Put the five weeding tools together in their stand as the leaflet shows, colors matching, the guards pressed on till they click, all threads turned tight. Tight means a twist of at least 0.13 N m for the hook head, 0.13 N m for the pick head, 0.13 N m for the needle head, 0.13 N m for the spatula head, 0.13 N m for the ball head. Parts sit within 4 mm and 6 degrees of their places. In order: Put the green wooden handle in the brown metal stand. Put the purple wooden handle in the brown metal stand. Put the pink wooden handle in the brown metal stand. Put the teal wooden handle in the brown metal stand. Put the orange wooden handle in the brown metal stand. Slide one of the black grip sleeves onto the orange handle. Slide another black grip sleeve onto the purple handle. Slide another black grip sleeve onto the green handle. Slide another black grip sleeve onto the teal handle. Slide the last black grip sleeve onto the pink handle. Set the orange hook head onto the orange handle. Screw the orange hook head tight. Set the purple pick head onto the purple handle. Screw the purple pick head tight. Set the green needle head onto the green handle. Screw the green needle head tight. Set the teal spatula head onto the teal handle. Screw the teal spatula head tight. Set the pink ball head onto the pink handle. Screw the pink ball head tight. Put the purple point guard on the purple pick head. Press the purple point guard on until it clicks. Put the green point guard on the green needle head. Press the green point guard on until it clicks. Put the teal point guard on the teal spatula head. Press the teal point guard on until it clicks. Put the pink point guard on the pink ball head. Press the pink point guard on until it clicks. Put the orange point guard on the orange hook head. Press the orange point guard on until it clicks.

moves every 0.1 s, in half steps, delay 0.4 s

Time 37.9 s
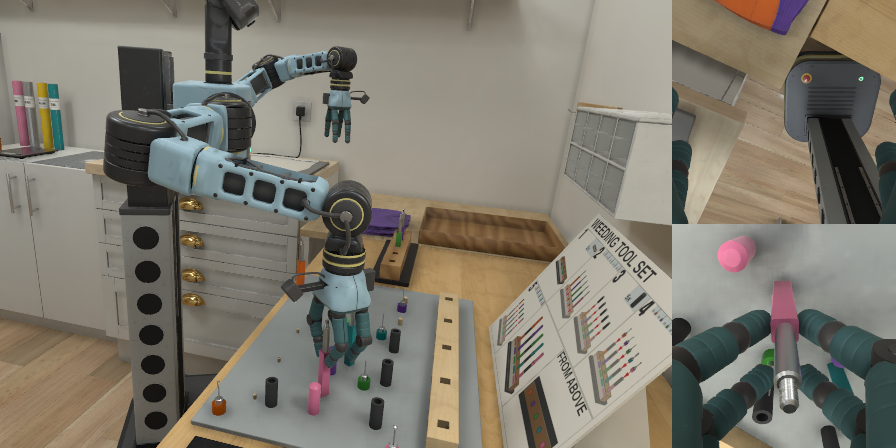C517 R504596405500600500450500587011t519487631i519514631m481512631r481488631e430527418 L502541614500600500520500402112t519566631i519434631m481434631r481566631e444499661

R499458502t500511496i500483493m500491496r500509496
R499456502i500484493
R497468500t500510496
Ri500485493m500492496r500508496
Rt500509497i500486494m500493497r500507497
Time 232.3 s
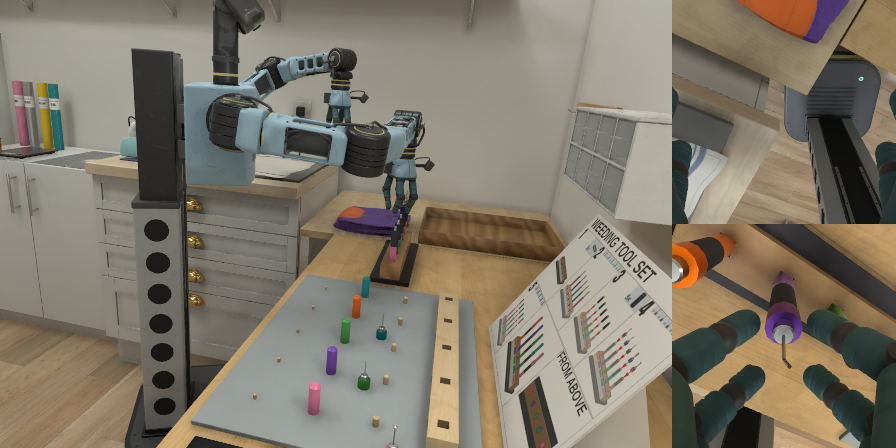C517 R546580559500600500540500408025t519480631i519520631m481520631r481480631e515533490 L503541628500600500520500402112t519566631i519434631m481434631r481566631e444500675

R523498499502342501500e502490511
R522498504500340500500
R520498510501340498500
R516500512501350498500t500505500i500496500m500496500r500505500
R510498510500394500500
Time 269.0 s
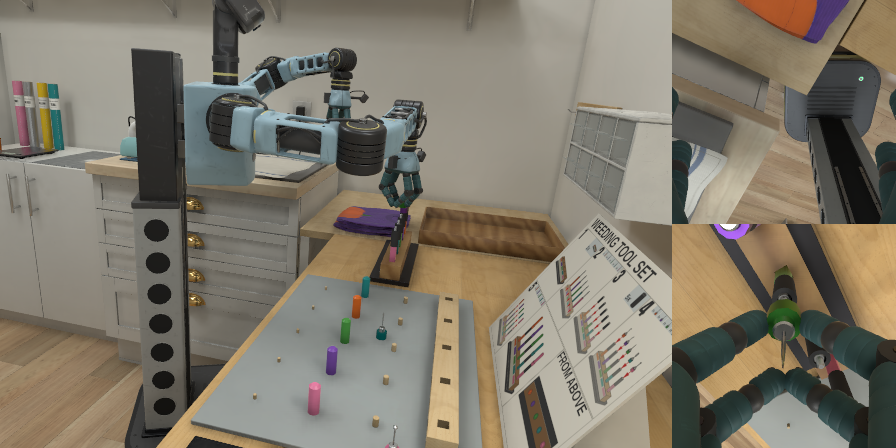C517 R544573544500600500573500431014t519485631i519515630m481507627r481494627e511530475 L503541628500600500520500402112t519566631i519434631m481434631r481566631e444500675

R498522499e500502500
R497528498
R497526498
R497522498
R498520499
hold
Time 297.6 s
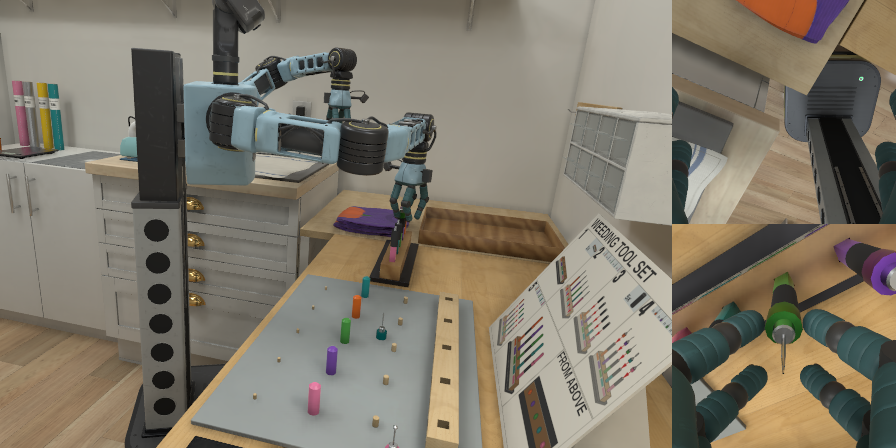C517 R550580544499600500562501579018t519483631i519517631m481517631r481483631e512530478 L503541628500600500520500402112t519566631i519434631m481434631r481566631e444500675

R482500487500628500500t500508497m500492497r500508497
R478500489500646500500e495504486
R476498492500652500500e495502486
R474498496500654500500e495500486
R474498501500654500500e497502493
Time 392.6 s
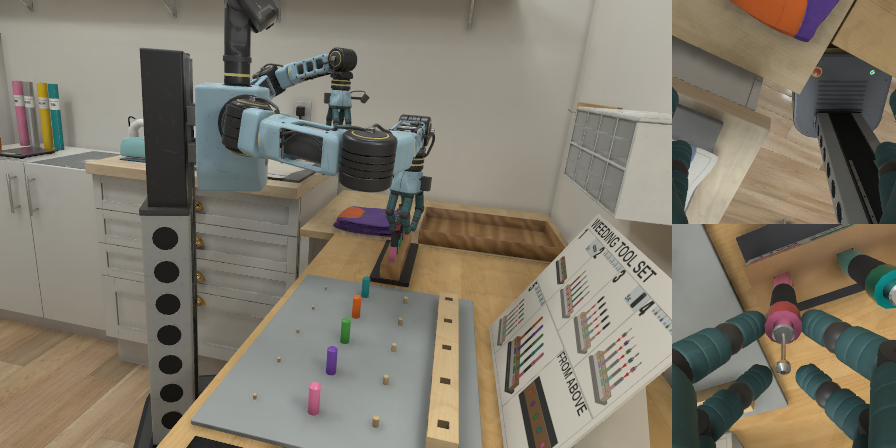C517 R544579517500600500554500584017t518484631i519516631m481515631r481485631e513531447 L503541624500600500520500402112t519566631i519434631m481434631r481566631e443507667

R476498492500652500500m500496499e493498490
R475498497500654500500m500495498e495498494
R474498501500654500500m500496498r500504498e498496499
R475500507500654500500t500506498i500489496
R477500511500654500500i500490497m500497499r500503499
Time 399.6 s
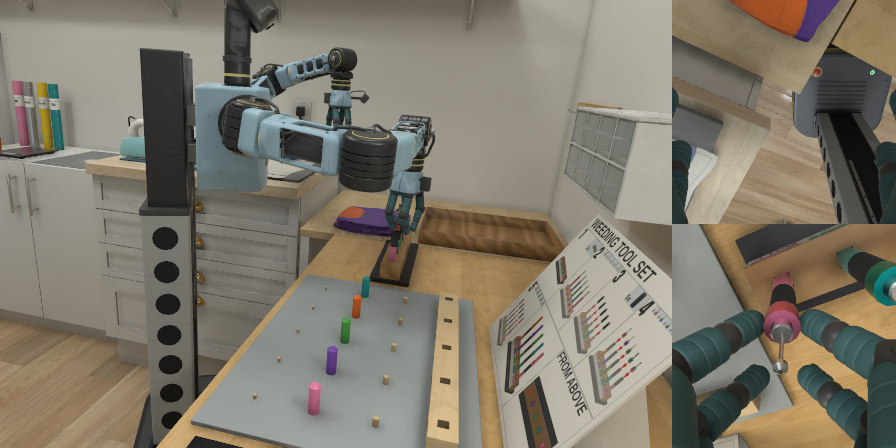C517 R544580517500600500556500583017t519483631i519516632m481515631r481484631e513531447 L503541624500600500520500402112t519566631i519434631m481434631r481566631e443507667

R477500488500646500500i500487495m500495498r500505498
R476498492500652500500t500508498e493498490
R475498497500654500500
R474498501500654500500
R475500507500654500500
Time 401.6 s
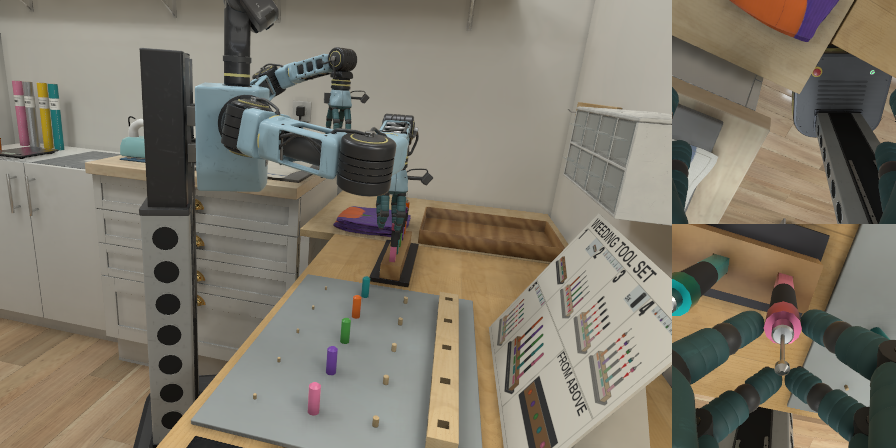C517 R535580519500600500504500400020t518481630i519517631m481509628r481490628e512533446 L503541624500600500520500402112t519566631i519434631m481434631r481566631e443507667

R500498493500452500500r500496501
R503498485500406500500
R507500480500370500500r500498501
R511500478500352500500m500501500e491492486
R514500481500344500500
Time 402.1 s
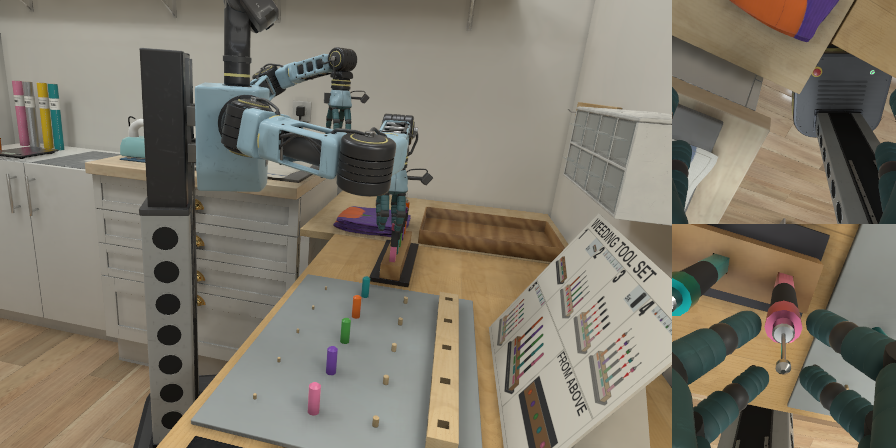C517 R535580519500600500504500400024t518480631i519520631m481518630r481482630e512533446 L503541624500600500520500402112t519566631i519434631m481434631r481566631e443507667

R517498483500342500500
R520498490500342500500t500499500
R522498494500342500500
R522500501500342500500e507496507
R524500505500340500500e511492513
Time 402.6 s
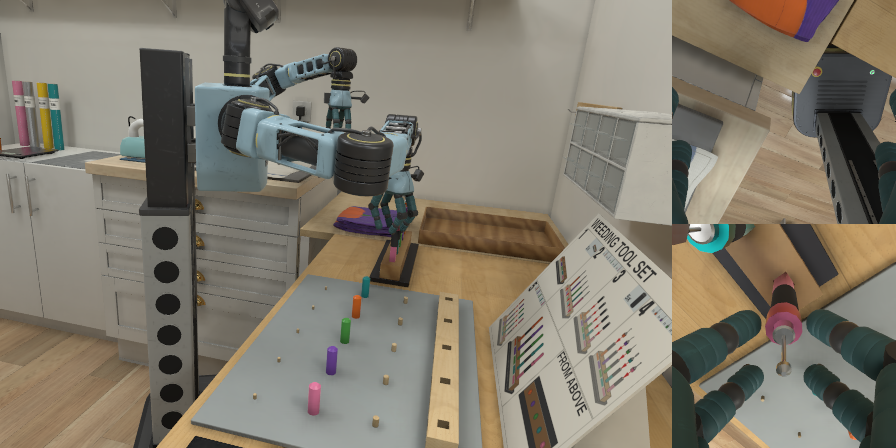C517 R537580516500600500574500432024t518480631i519520631m481520631r481479631e511532444 L503541624500600500520500402112t519566631i519434631m481434631r481566631e443507667

R520500510500340500500
R518498513500350500500t500506500i500495500m500496500r500506500
R510498510501392498500
R505498506501442498500t500506500i500495500m500496500r500506500
Rt500502499i500499500m500499500r500502499
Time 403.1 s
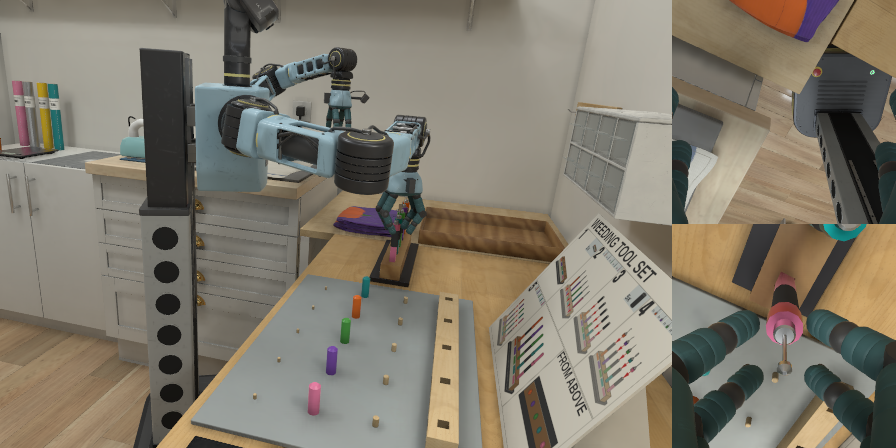C517 R541580515500600500595500532025t518479631i519520631m481520631r481479631e511531445 L503541624500600500520500402112t519566631i519434631m481434631r481566631e443507667

R498500499500504500500t500504498i500494498m500495499r500505498
R493500493500546500500t500507497i500489496m500491497r500509496
R487500488500592500500t500508497i500487495m500489496r500511496
R481498486500630500500
R477498488500646500500t500509497i500487495m500495498r500505498e491496489
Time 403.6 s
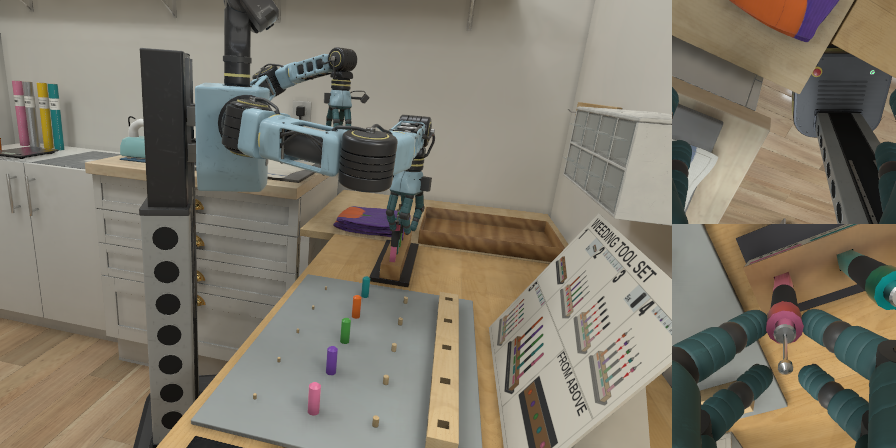C517 R544580517500600500554500584016t518485632i519517631m481517631r481485631e513531447 L503541624500600500520500402112t519566631i519434631m481434631r481566631e443507667

R476498492500652500500t500508497i500488495m500497499r500503499
R475498497500654500500t500507498i500489496m500498500r500502500
R474500501500654500500i500490496m500499500r500501500
R475500507500654500500t500506498i500490497m500500499r500501500
R477500511500654500500i500492497m500501500r500499500
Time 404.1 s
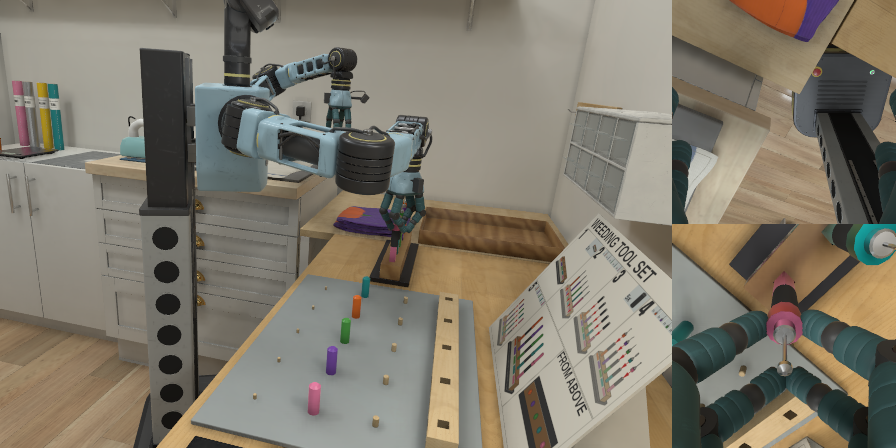C517 R541580515500600500591500542014t518486631i519515631m481508628r481494628e511532445 L503541624500600500520500402112t519566631i519434631m481434631r481566631e443507667

R481498516500654500500t501505499i500493498m500502501r500498501e507500507
R484500518500656500500t501504499
R489500519500648500500
R492500514500608500500i500494498m500502501r500498501
R496500509500564500500t500503499i500496498m500501500r500498500
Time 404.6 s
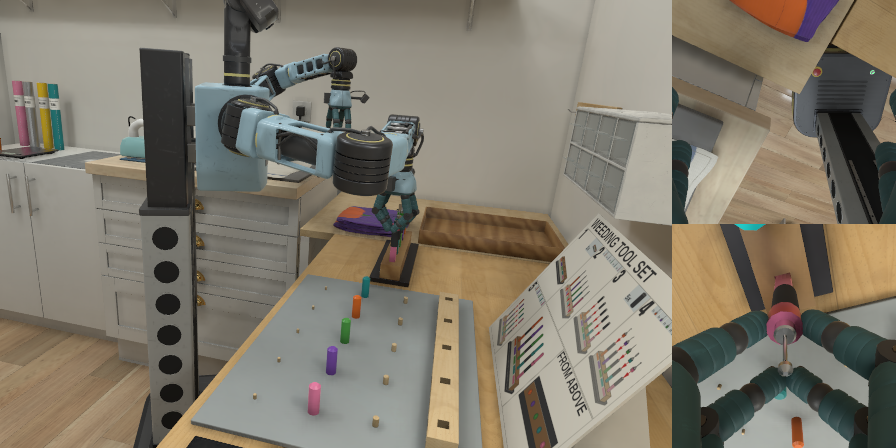C517 R537580516500600500582500443014t518486631i519516631m481509628r481494628e511532444 L503541624500600500520500402112t519566631i519434631m481434631r481566631e443507667

R498500503500530500500t500501500i500499500r500499500
R498498499500508500500t500499500i500501500
R499498492500462500500t500497500i500503500m500503500r500498500
R502500484500412500500t500495500i500505500m500505500r500496500
R507500480500370500500t500495500i500505500m500507501r500491501
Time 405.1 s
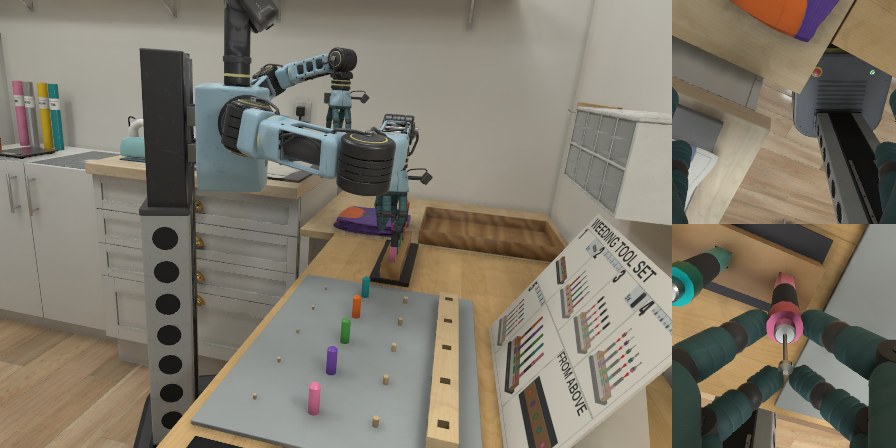C517 R535580519500600500511500401015t519485631i519516631m481511629r481491629e512532446 L503541624500600500520500402112t519566631i519434631m481434631r481566631e443507667

R511500478500350500500t500497500i500502500m500506502r500491502e491492486
R514498481500344500500m500505502
R518498486500342500500i500499500m500503501r500496501
R520498490500342500500m500502500
R524500495500342500500
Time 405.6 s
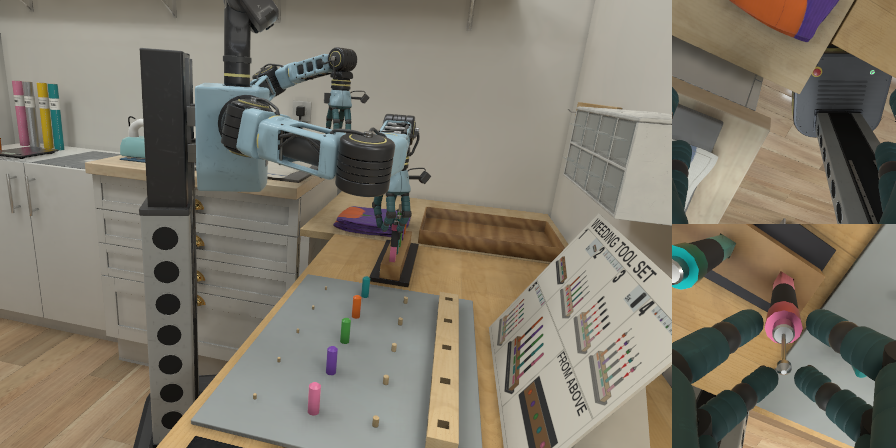C517 R536580517500600500540500408024t519480631i519521631m481515629r481487629e511533445 L503541624500600500520500402112t519566631i519434631m481434631r481566631e443507667

R523500499500342500500r500499500e505498506
R522500504500342500500e509496511
R520498510500340500500e513494517
R518498513500350500500t500506500i500495500m500495500r500505500e513498517
R510498510500392500500e509498511
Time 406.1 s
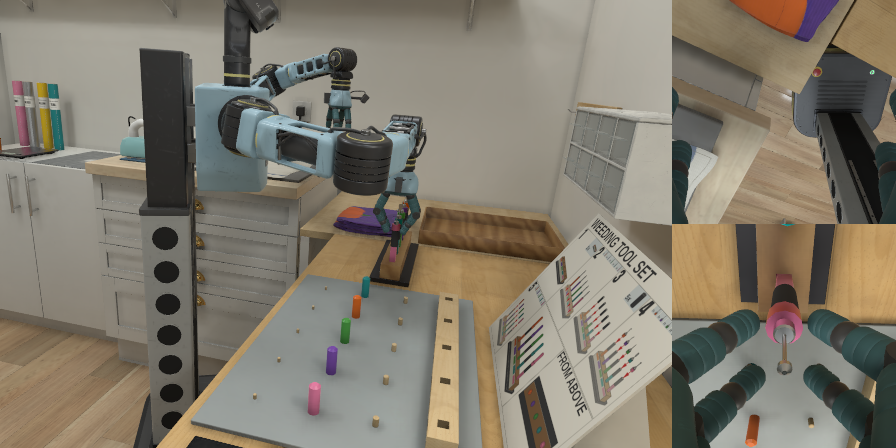C517 R539580515500600500599500490025t519479631i519521631m481520631r481480631e511532444 L503541624500600500520500402112t519566631i519434631m481434631r481566631e443507667

R504500505500442500500t500505500i500495500r500505500
Rt500503499i500496499m500497499r500503499
R498500499500504500500t500505498i500492497m500493498r500507498
R494498495500546500500t500508497i500487495m500489496r500511496
R488498489500592500500t500508497
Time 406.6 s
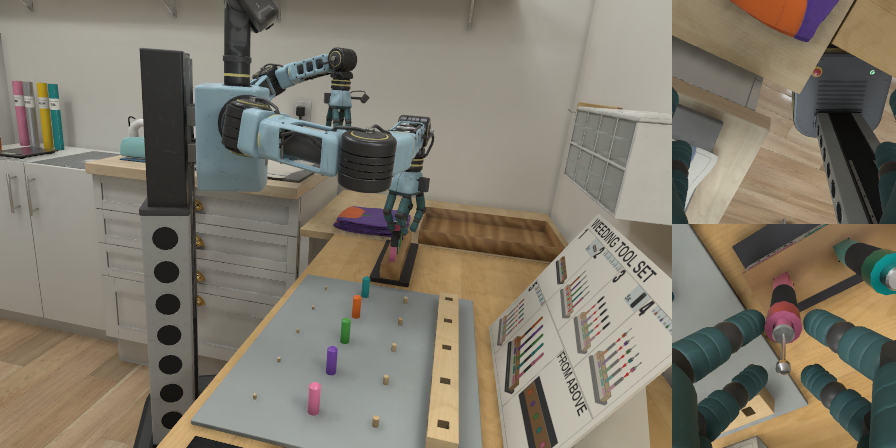C517 R543580516500600500562500579018t519483631i519518631m481517631r481483631e513531447 L503541624500600500520500402112t519566631i519434631m481434631r481566631e443507667

R482498487500628500500t500508497
R478500486500646500500i500489496m500498499r500502499
R476500492500652500500t500507498i500490497m500499500r500501500e491498486
R475500497500654500500t500506498i500491497m500500501r500499500
R474498501500654500500
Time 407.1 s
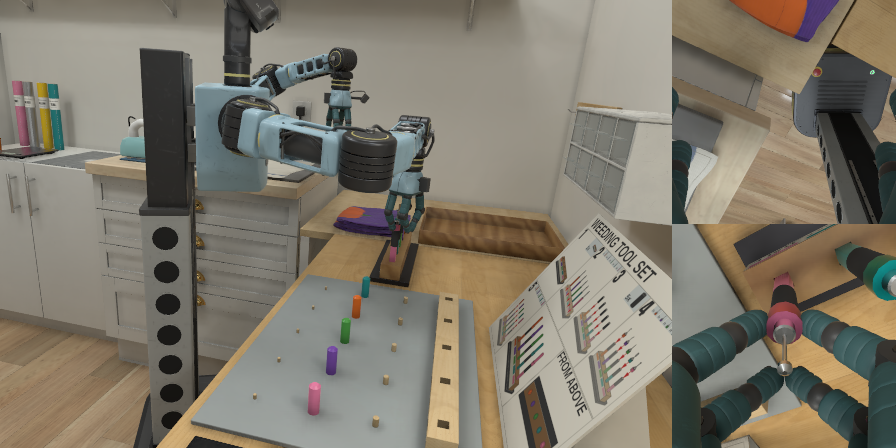C517 R543580516500600500569500573014t519485631i519515631m481507628r481493628e512531446 L503541624500600500520500402112t519566631i519434631m481434631r481566631e443507667

R475498507500654500500t500505498i500492497m500501500r500499500
R477500511500654500500t500505499i500493498r500499501
R481500516500654500500t500504499m500502500r500499501
R484500518500656500500e509498511
R489500519500648500500i500494498e511498515
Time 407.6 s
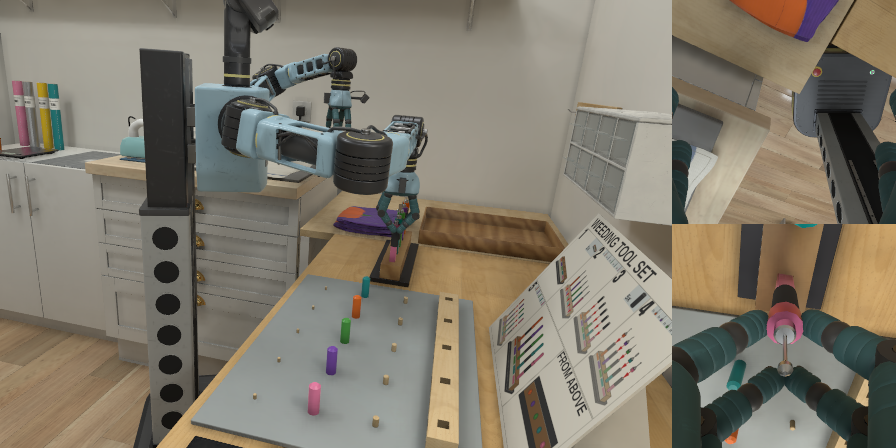C517 R539580515500600500598500481014t519486631i519516631m481508629r481492628e511532444 L503541624500600500520500402112t519566631i519434631m481434631r481566631e443507667

R492500514500608500500m500502501r500498500
R496500509500564500500t500503499i500496499m500501501r500499500
R498498503500530500500t500501500i500499500m500500501
R497498500500516500500t500499500i500501500m500500499
Rt500497500i500503500m500502499r500497500
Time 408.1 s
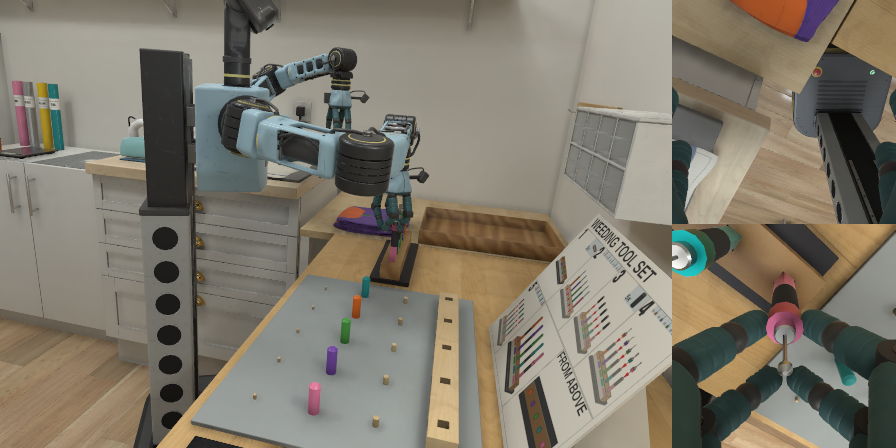C517 R535580518500600500534500406014t518485631i519516631m481509629r481491629e512532445 L503541624500600500520500402112t519566631i519434631m481434631r481566631e443507667

Rt500495500i500505500m500505500r500495501
R498500499t500495500m500507501r500492501
Rt500497500i500502500m500507502r500493502
Rm500506502r500494501
Rm500504501
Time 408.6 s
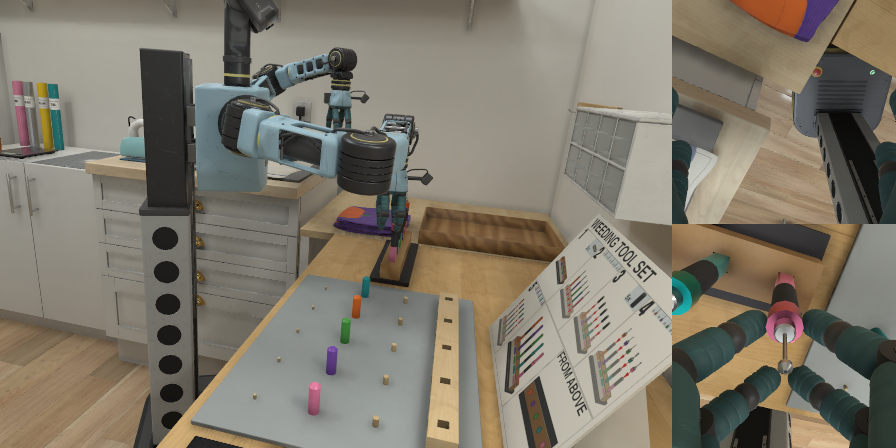C517 R535580519500600500504500400018t518484631i519518631m481510629r481490629e512532446 L503541624500600500520500402112t519566631i519434631m481434631r481566631e443507667

R498498499500492500500
R500498493500454500500
R502498484500406500500m500501500
R505500479500370500500
R511500478500350500500
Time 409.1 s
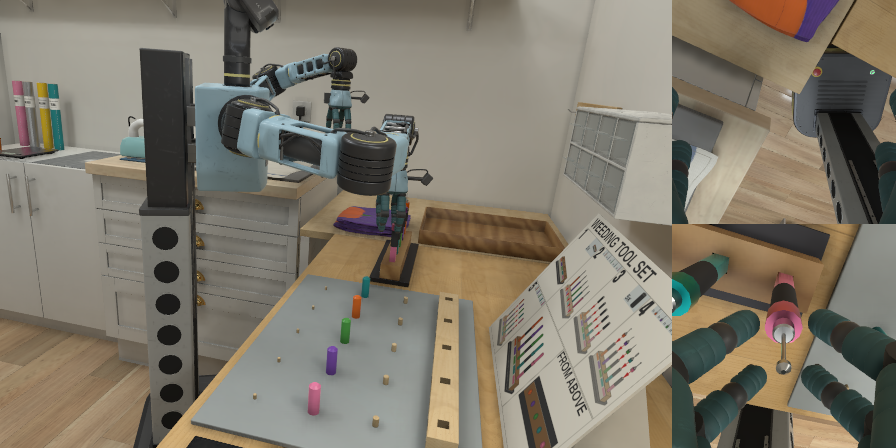C517 R535580519500600500504500400026t518479631i519521631m481519631r481481631e512532446 L503541624500600500520500402112t519566631i519434631m481434631r481566631e443507667

R514500481500344500500e495494494
R519500484500342500500e496494495
R520500490500342500500e500490497
R522498494500342500500
R523498499500342500500
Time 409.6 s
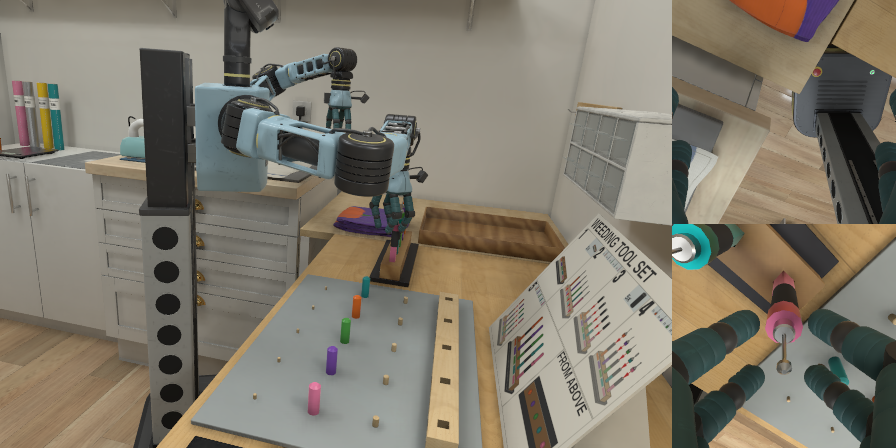C517 R536580517500600500558500418026t518479631i519521631m481520631r481480631e511532445 L503541624500600500520500402112t519566631i519434631m481434631r481566631e443507667

R522498504500342500500
R520500510500342500500
R518500513500350500500t500506499i500494499m500495500r500504500
R511500513500392500500
R505498506500442500500t500505500i500494500r500504500
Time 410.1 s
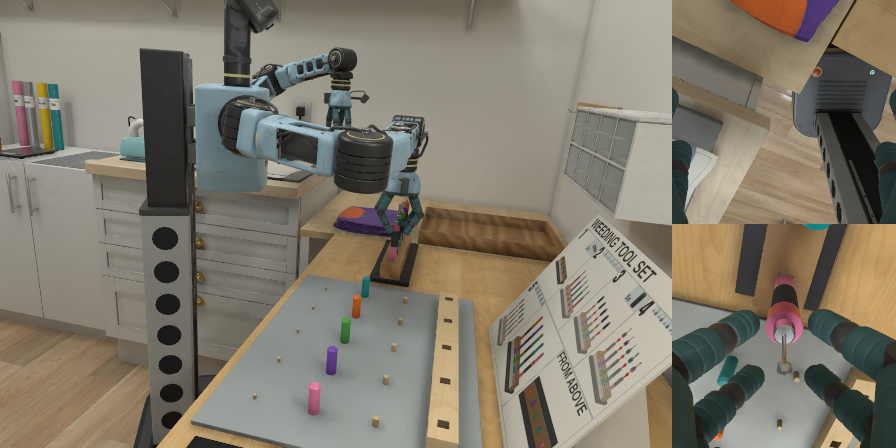C517 R540580515500600500599500511026t518479631i519521631m481520631r481480631e511531444 L503541624500600500520500402112t519566631i519434631m481434631r481566631e443507667

Rt500501500i500498500r500501500
R497498498501504498500t500503499i500494498m500495498r500506498
R492500494501546498500t500507497i500489495m500490496r500510496e496494495
R487500488500592500500t500508497i500488495m500489496r500511496e493494490
R482500487500628500500t500508497i500487495m500491497r500509497
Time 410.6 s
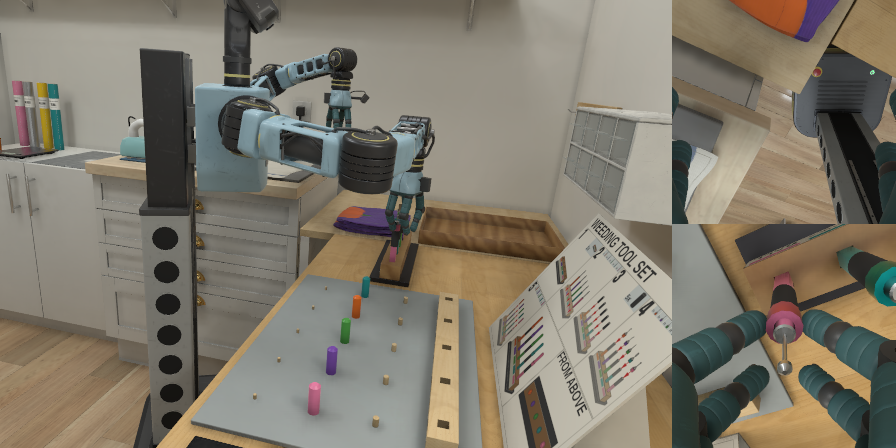C517 R544580517500600500556501583016t518484631i519517631m481516631r481483631e513532447 L503541624500600500520500402112t519566631i519434631m481434631r481566631e443507667

R479500488500646500500r500505498
R476500492500652500500i500488496m500497499r500503499
R474498496500654500500
R474498501500654500500e496500495
R475498507500654500500e500500500
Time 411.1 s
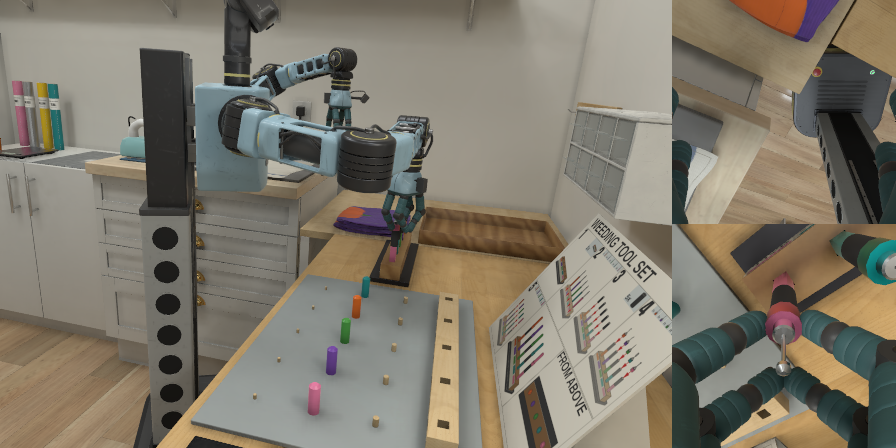C517 R542580516500600500581500559014t518485630i519515630m481507628r481493627e512531446 L503541624500600500520500402112t519566631i519434631m481434631r481566631e443507667

R477500511500654500500e504500505
R479500515500654500500e505504506
R484500518500654500500e509502511
R489498519500646500500
R494498515500608500500
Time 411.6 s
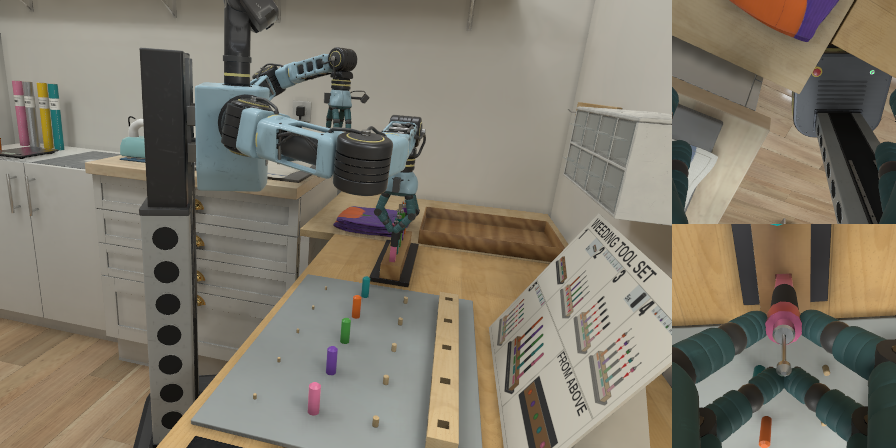C517 R538580515500600500592500461014t518485630i519515631m481506628r481493628e511532444 L503541624500600500520500402112t519566631i519434631m481434631r481566631e443506667

R496498509501564498500t500506498i500491497m500498499r500502499
R498500503501532498500t500502500i500497499m500499500r500501500
R497500500501508498500t500499500i500501500m500501500r500499500
R500500493500462500500t500497500i500503500m500503500r500497500
R502500484500410500500t500496500i500504500m500504500r500496500
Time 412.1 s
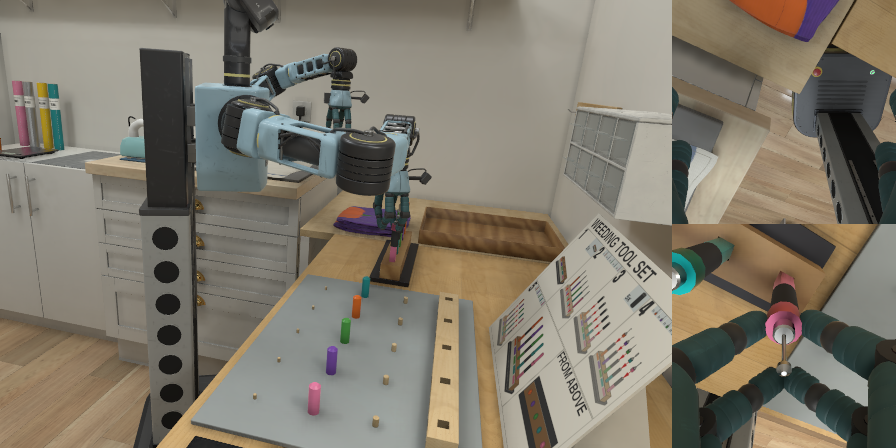C517 R535580518500600500519500402014t518485630i519515631m481506628r481493628e512532446 L503541624500600500520500402112t519566631i519434631m481434631r481566631e443507667

R507498480500370500500
R510498480500350500500m500507501r500494501
R513498482500344500500m500508502r500493502e494492491
R516500484500342500500t500499500i500501500m500508502r500493502e496494495
R521500488500342500500r500494502e500494500
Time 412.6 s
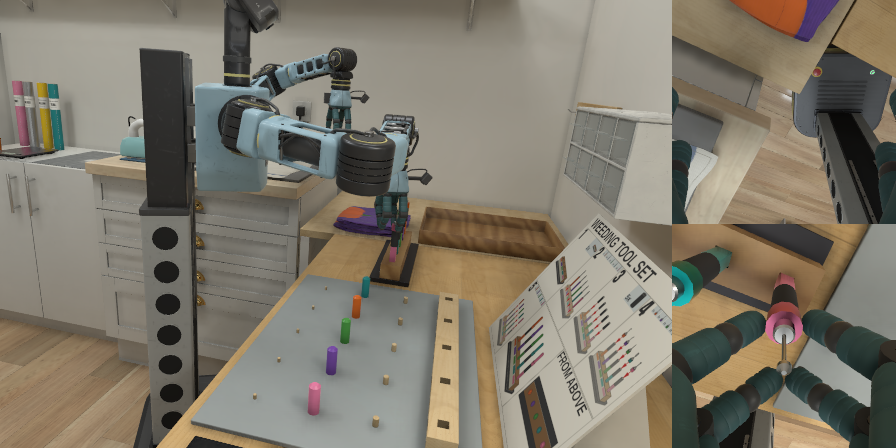C517 R535580518500600500522500403020t518482631i519518631m481509628r481491628e512533446 L503541624500600500520500402112t519566631i519434631m481434631r481566631e443507667

R524500495500342500500m500503501e503496502
R523500499500342500500m500502501e507494507
R522498504500342500500
R520498510500342500500
R518498513500350500500t500504500i500495500m500496500r500504500
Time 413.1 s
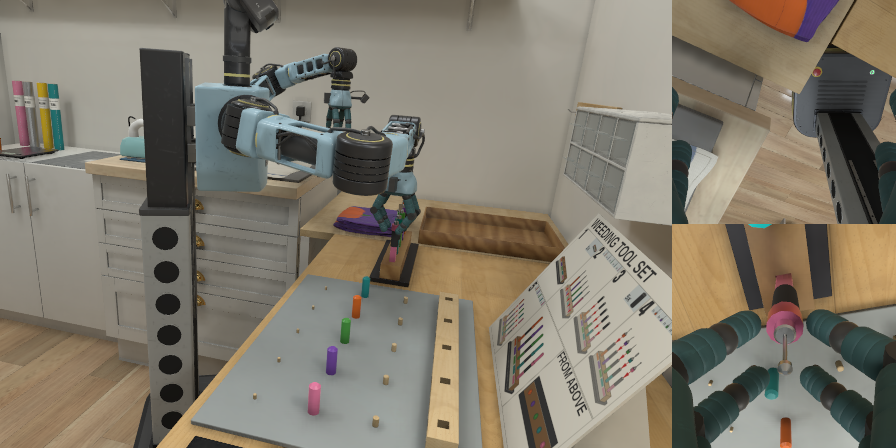C517 R538580515500600500595500469024t518480631i519520631m481518630r481482630e510532444 L503541624500600500520500402112t519566631i519434631m481434631r481566631e443507667

R512498511501392498500
R504500505501442498500t500504500i500495500m500496500
Rt500501500i500498500m500499500r500501500
R497500498500504500500t500504499i500493498m500494498r500506498
R492500494500546500500t500507497i500489495m500490496r500510496
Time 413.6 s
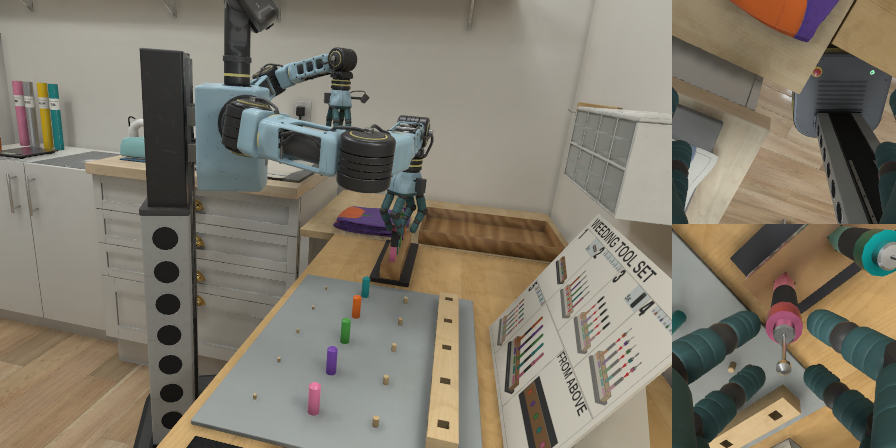C517 R543580516499600500574501568023t518480631i519520631m481519631r481481631e512531446 L503541624500600500520500402112t519566631i519434631m481434631r481566631e443507667

R488500489500592500500t500508497i500488495m500489496r500511496
R482500487500628500500t500508497i500488495m500491497r500508497e489500485
R479498488500646500500m500495499e489498485
R476498492500652500500m500497499e493496490
R475498497500654500500e495500494
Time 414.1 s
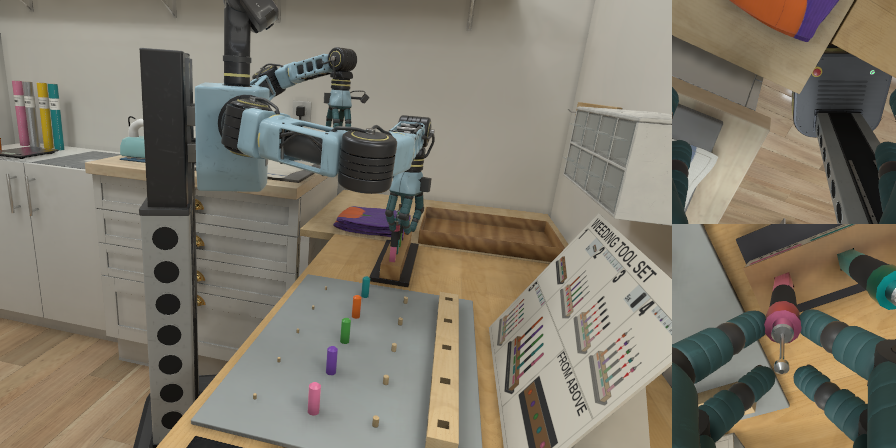C517 R543580516500600500559500581014t518484631i519515631m481512629r481488629e513532447 L503541624500600500520500402112t519566631i519434631m481434631r481566631e443507667

R474498501500654500500e496500495
R475498507500654500500
R477498511500654500500
R479498515500654500500
R484498518500654500500
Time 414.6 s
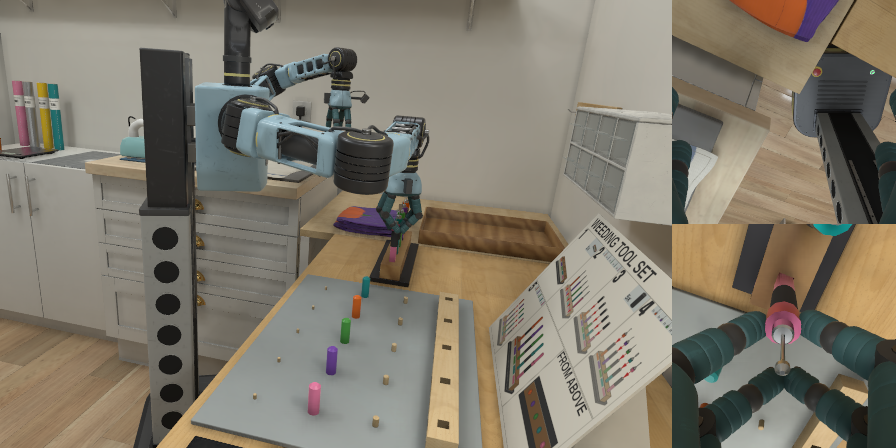C517 R540580515500600500600500502014t518485630i519515630m481506628r481493627e511531444 L503541624500600500520500402112t519566631i519434631m481434631r481566631e443507667

R488500521500648500500e511502513
R491500516500608500500
R496498509500564500500t500506498i500491497m500498499r500502499
R498498503500530500500t500502500i500497499m500499500r500501500
R498498499500508500500t500499500i500501500m500501500r500499500
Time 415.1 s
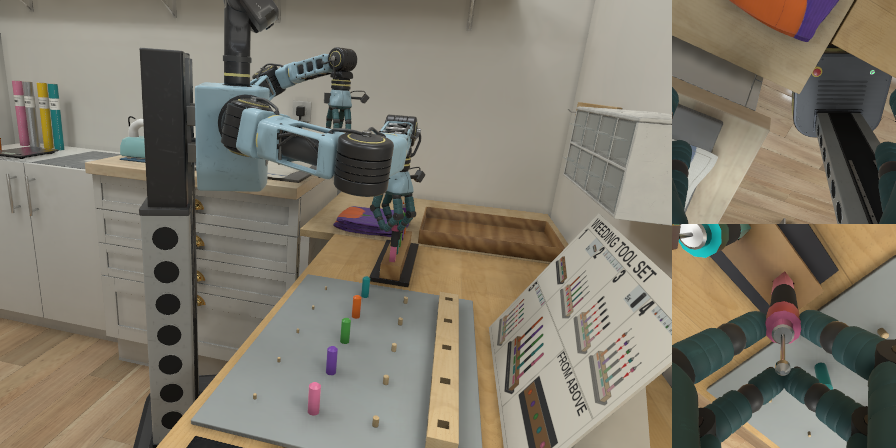C517 R536580517500600500553500415014t518485630i519515630m481506628r481493627e511532445 L503541624500600500520500402112t519566631i519434631m481434631r481566631e443507667

R500500493500462500500t500497500i500503500m500503500r500497500
R502500487500412500500t500496500i500503500m500504500r500496500
R507500480500372500500
R511498478500352500500t500499500i500502500m500507501r500494501
R514498481500346500500i500502500m500508502r500493502e493496490
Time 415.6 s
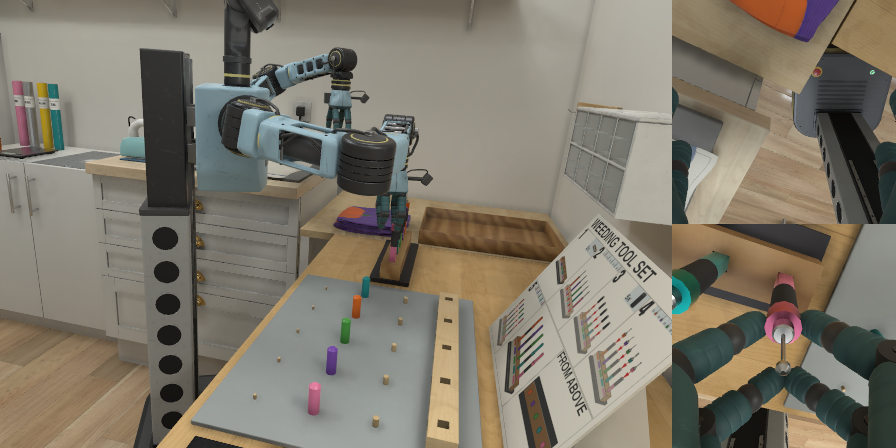C517 R535580519500600500506500400016t518484631i519516631m481507628r481493628e512532446 L503541624500600500520500402112t519566631i519434631m481434631r481566631e443507667

R516500484500344500500t500499500m500508502r500493502e496494495
R520500490500344500500r500494502e500490497
R522500494500344500500m500504501
R523498499500344500500m500502501
R522498504500344500500
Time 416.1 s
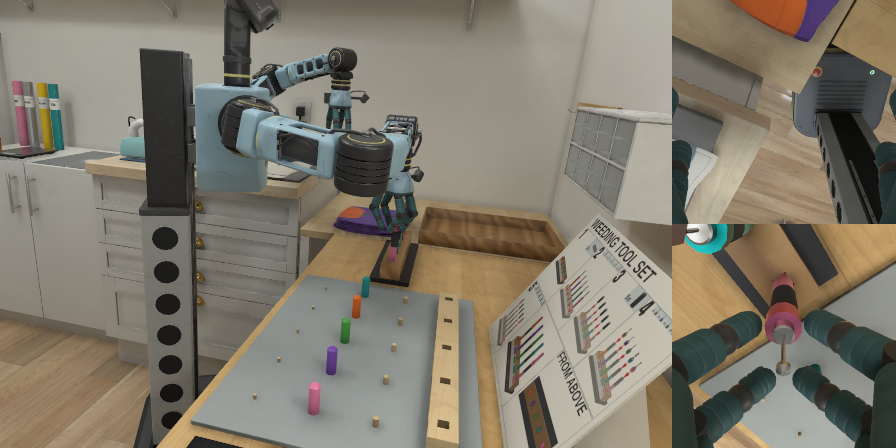C517 R537580516500600500573500432023t518480631i519519631m481514629r481486628e511532444 L503541624500600500520500402112t519566631i519434631m481434631r481566631e443507667

R520498510500342500500r500499501
R516500512500350500500
R510500510500390500500
R505500506500436500500
hold
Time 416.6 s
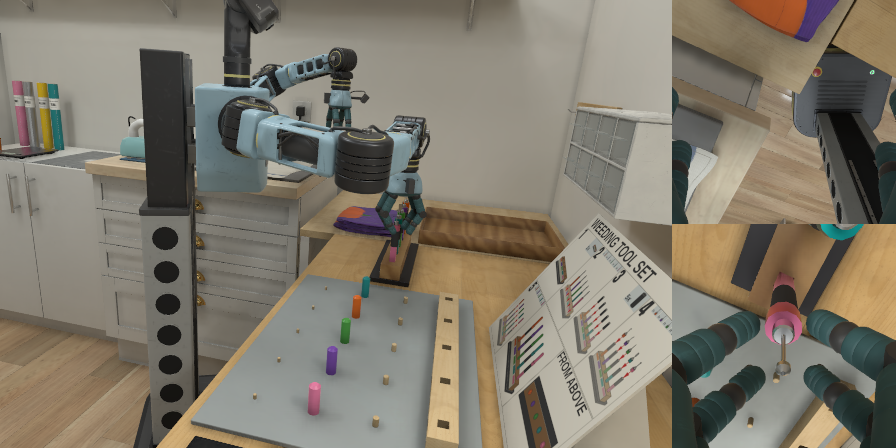C517 R541580515500600500595500530024t518479631i519520631m481520631r481480630e511531445 L503541624500600500520500402112t519566631i519434631m481434631r481566631e443507667

hold
hold
hold
R498498499500502500500t500504500i500496500m500496500r500505500
R498498499500504500500
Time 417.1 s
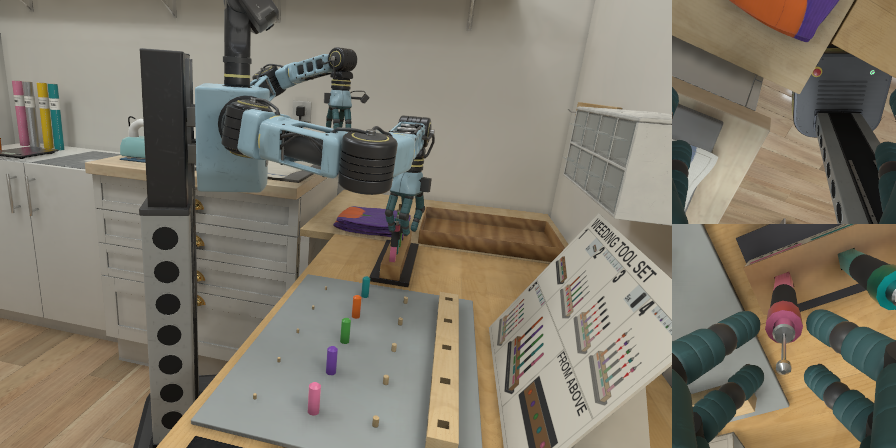C517 R544580517500600500554500584025t518479631i519520631m481520631r481479631e513532447 L503541624500600500520500402112t519566631i519434631m481434631r481566631e443507667

Rt500504500i500496500m500496500r500505500
Rt500504500i500496500m500496500r500505500
Rt501504500i500496500m500496500r500504500
R497500498500508500500t501503499i500494498m500494498r500507498e500496500
R492500494500548500500t500512494i500479490m500481491r500519490e496496495
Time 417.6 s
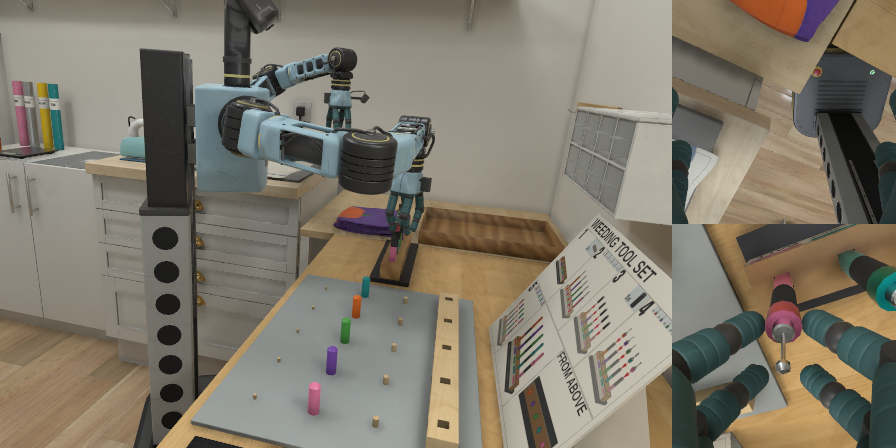C517 R544580517500600500555500584018t518483631i519517631m481517631r481483631e513532447 L503541624500600500520500402112t519566631i519434631m481434631r481566631e443507667

R487500488500596500500t500520490i500468482m500472483r500529482e491494486
R481500486501634498500t500519491i500471484m500478487r500522486
R477498488501646498500i500471484r500520488
R481498492500612500500m500481489
hold
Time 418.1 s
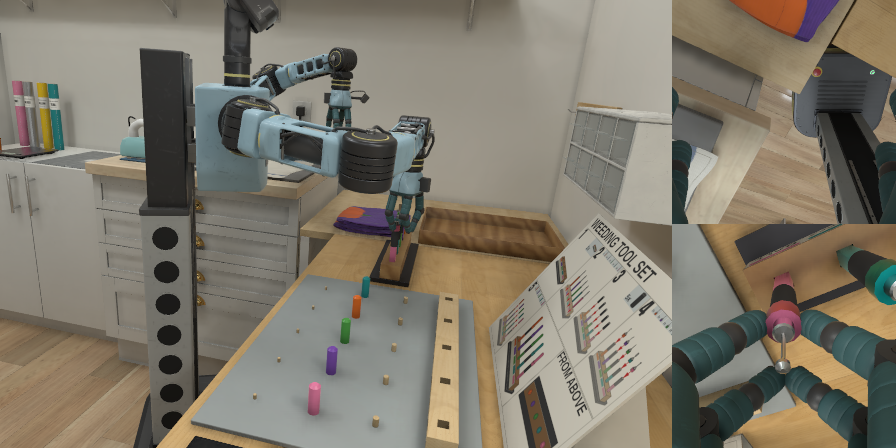C517 R543580516500600500564501577013t518485630i519515630m481506628r481495628e513532447 L503541624500600500520500402112t519566631i519434631m481434631r481566631e443507667

Rr500519489
Rt500518492i500472485
hold
hold
R493498500500540500500
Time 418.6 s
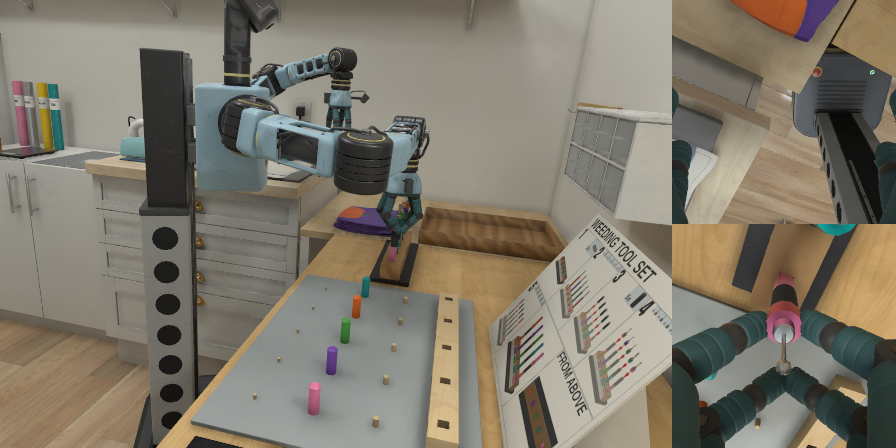C517 R540580514500600500599500513012t519486630i519514630m481506627r481496627e511532444 L503541624500600500520500402112t519566631i519434631m481434631r481566631e443507667

R484498501500580500500t500517492m500482490r500518489
R480498503500614500500
R479500505501626498500e498498496
R481500509500630500500
R482498512500630500500
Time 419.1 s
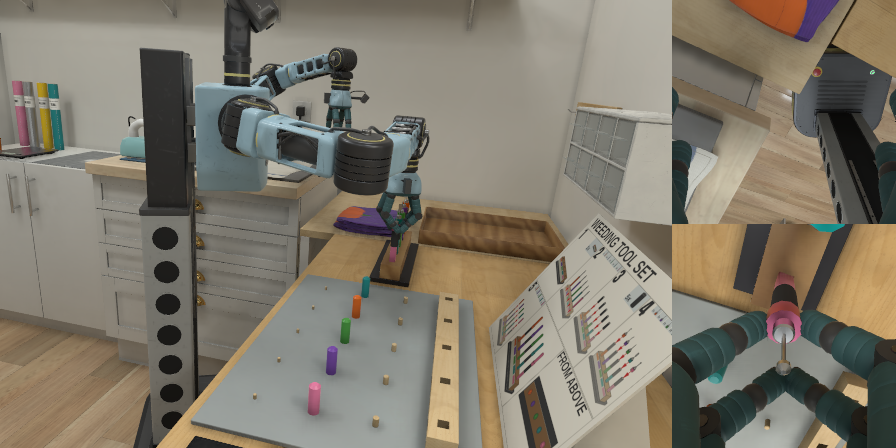C517 R540580515500600500600500503012t518486630i519514630m481506627r481496628e511532444 L503541624500600500520500402112t519566631i519434631m481434631r481566631e443507667

R485498514500622500500
R488498513500610500500
R492498511500588500500
R494498508500568500500
R496498505500542500500
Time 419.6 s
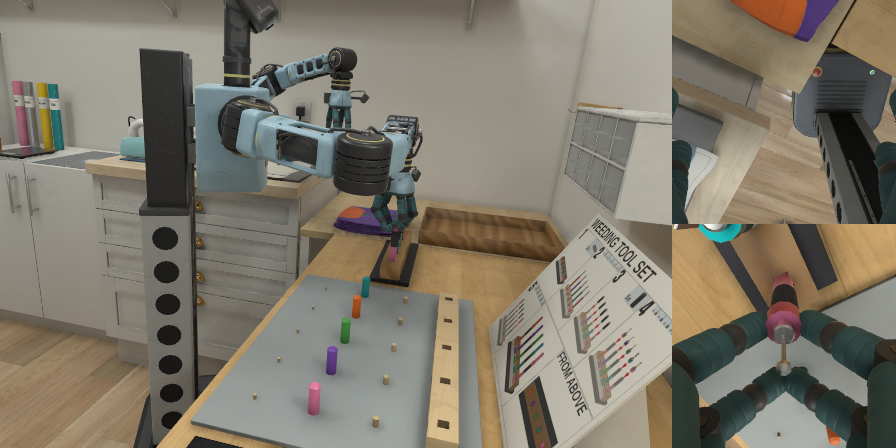C517 R536580516500600500569500428012t518486630i519514630m481506627r481496628e511532444 L503541624500600500520500402112t519566631i519434631m481434631r481566631e443507667

R496500502
hold
hold
hold
hold
